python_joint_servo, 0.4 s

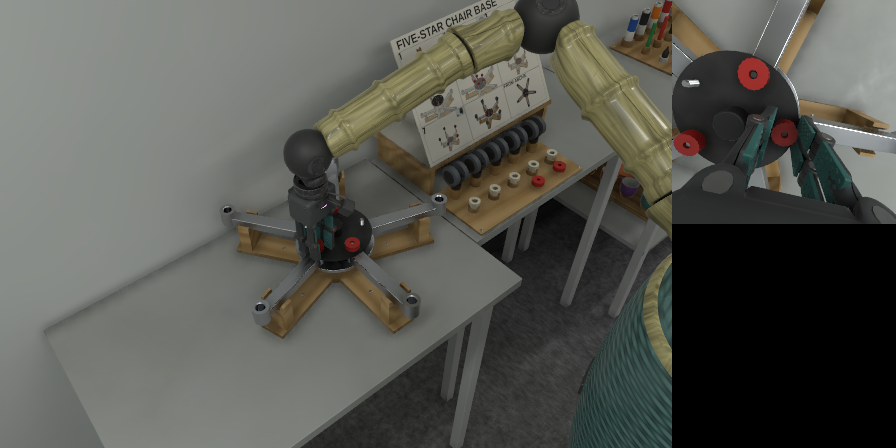R joints 118 26 59 98 -66 -71 -113, 752 -35 109, 0 0 -100, 10 100 0, 30. Torso joints 532. Camera 192 629 1033, 43 -56 -71, -82 -57 -4
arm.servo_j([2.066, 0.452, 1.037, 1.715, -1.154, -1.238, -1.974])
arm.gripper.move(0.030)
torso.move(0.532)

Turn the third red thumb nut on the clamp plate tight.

arm.servo_j([2.069, 0.451, 1.035, 1.714, -1.150, -1.237, -1.937])
arm.gripper.move(0.016)
torso.move(0.531)
